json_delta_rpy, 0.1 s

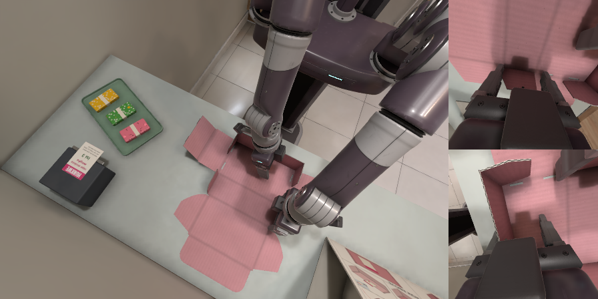R 433 21 867, 2 33 -94, 100 1 2, 65. L 553 105 873, 0 0 -100, -100 -2 0, 80. Base. Camera 687 -45 1488, -35 -12 -93, -47 88 7

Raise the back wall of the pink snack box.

{"right": {"grip": 0.70}, "left": {"position": {"x": -2.4, "y": 0.1, "z": -0.1}}}
